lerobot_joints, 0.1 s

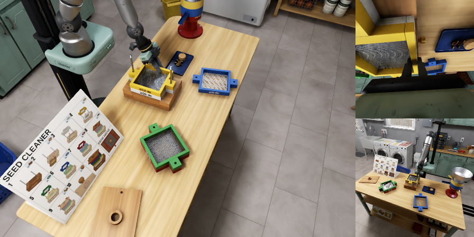R joints -32 23 -27 137 -40 -10 48, 490 48 108, 50 2 -86, -5 100 -1, 14. Torso joints 528. Base. Camera 953 -800 1052, -22 53 -82, 91 41 1
{"j1.pos": -32.2, "j2.pos": 23.0, "j3.pos": -27.5, "j4.pos": 137.1, "j5.pos": -39.7, "j6.pos": -10.4, "j7.pos": 47.8, "grip.pos": 13, "t1.pos": 527.6, "forward.pos": 0.0, "left.pos": 0.0, "turn_left.pos": 0.0}

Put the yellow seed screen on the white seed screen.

{"j1.pos": -32.6, "j2.pos": 23.2, "j3.pos": -27.8, "j4.pos": 137.1, "j5.pos": -39.5, "j6.pos": -10.6, "j7.pos": 47.7, "grip.pos": 26, "t1.pos": 527.4, "forward.pos": 0.0, "left.pos": 0.0, "turn_left.pos": 0.0}
